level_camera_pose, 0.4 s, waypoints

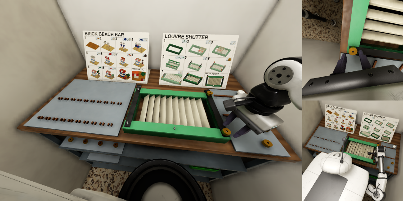R 291 335 185, 1 100 0, -28 0 96, 37. Base. Camera 1241, 0 72 70, 100 0 0
R573584296501600500472500596037 B500500500

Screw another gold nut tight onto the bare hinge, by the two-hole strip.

R590580293500600500428500569037
